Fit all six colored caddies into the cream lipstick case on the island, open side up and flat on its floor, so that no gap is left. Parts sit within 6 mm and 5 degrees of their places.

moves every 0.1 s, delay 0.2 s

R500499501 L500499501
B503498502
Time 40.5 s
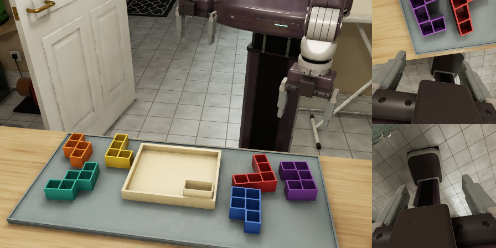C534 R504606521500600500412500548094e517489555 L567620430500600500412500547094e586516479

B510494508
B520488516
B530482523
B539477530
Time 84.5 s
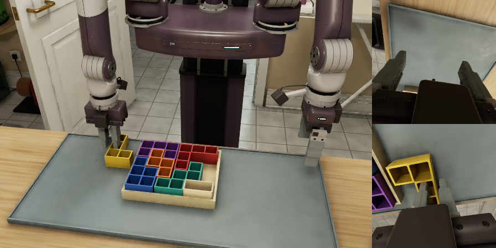C534 R447649442500600499401500516020e451523457 L570628413498600499487499401094e566511448

hold
hold
hold
hold
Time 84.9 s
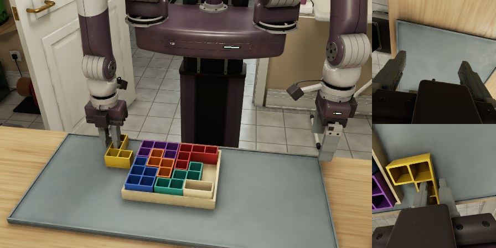C534 R447649442500600499401500516020e451523457 L576628416498600499487499401094e571510450

hold
hold
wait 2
R500503501
R500506501 L499499502
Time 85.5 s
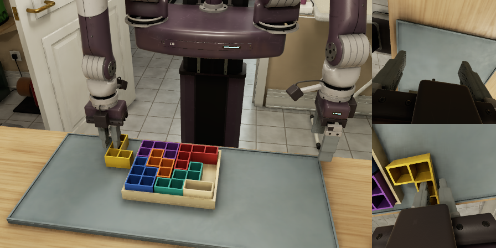C534 R447649442500600499401500516020e451523457 L576628416499600500487499401094e571510450

R500505501
L500500501
R500500501
R500500501500500500480
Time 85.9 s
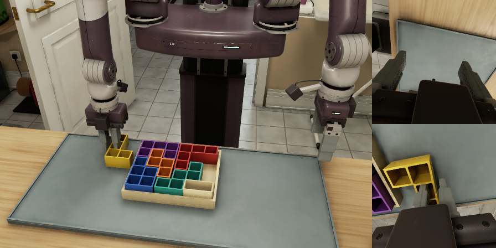C534 R447651442500600500401500516020e451525456 L576628416499600499487499401094e571510450

hold
R500499501
hold
R500498501
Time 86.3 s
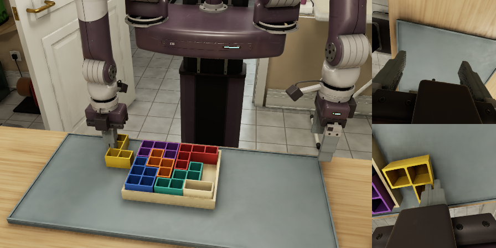C534 R447651442500600500401500516002e451525456 L576628416499600500487499401094e571510450

R500491501
R500483501
R500476501
R500471501
R500472501
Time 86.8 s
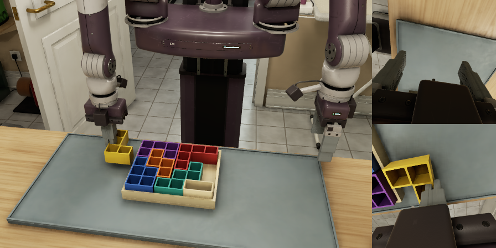C534 R447646442500600499401500516002e452522457 L576628416499600500487499401094e571510450

R500478501
R500488500
R500496500
R500499501
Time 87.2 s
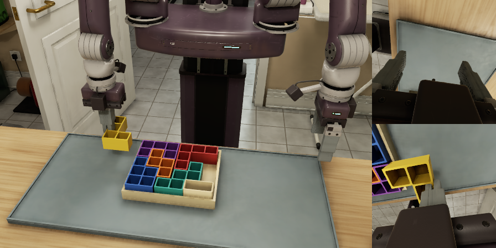C534 R447636442500600499401500516002e453513463 L576628416499600500487499401094e571510450

hold
R502499500500498500500
R514499493500487500500
R528500485500473500500
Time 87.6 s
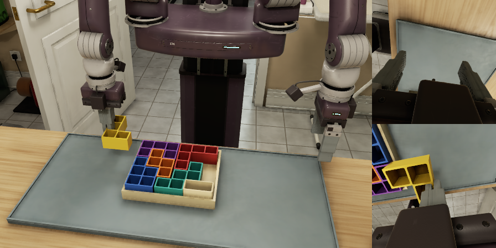C534 R447635442500600500401500515002e453512464 L576628416499600500487499401094e571510450

R533500482500464500500
R533499482499460500500
R531499484499458499500
R529499488500458499500
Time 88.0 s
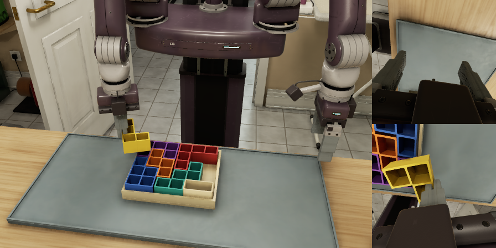C534 R458636436499600500404499473002e461513461 L576628416499600500487499401094e571510450

R528499490500458499500
R527499492500457499500
R527499492499458499500
R526499492499458499500
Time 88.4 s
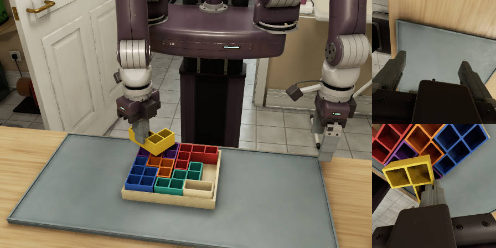C534 R471636430500600500438500421002e470514459 L576628416499600499487499401094e571510450

R526500493500458500500
R526500493500458500500
R526499493500458499500
R526499493500459499500
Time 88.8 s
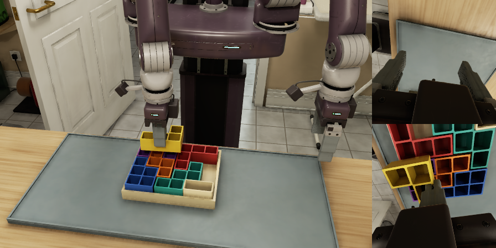C534 R483636427499600500498500400002e478516458 L576628416499600499487499401094e571510450

R527499492500458499500
R528499492500458499500
R530499492499458499500
R531499491499459499500
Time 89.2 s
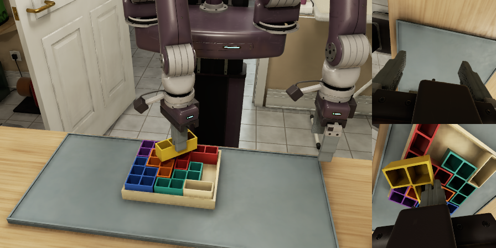C534 R493636423500600501552501414002e485518457 L576628416499600499487499401094e571510450

R532499491500462499500
R531500491500467499500
R519500495500480499500
R505499499
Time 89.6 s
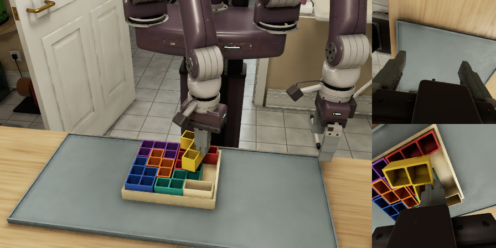C534 R509636419500600501594501466002e493522457 L576628416499600499487499401094e571510450

hold
hold
hold
R500499501
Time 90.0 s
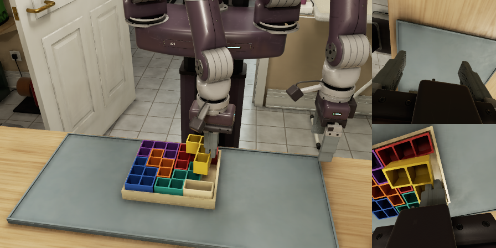C534 R512636418500600501597500477002e495523456 L576628416499600500487499401094e571510450

R504501500500497500500
R509503498500493500500
R509503498500493500500
R505502499
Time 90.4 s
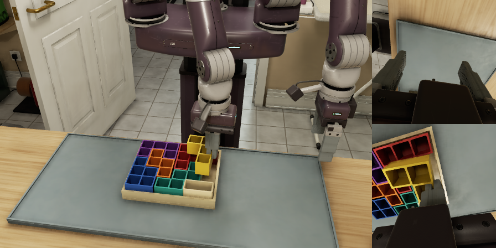C534 R513637417500600501598500480002e496524456 L576628416499600500487499401094e571510450

R501500501499499499500
hold
R498499502500500500500
hold
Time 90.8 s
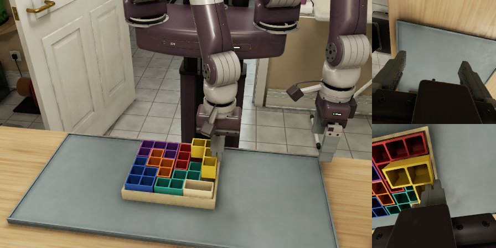C534 R516638416501600500599499485002e498526456 L576628416499600500487499401094e571510450

hold
R499499499
R499499498
R499501500
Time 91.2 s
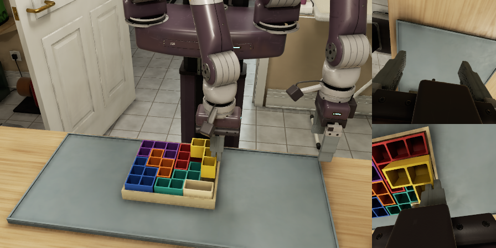C534 R515638416500600501599500485002e498526456 L576628416499600500487499401094e571510450

R499503501499500501500
R499504501
R499504501500500500500
R499502501
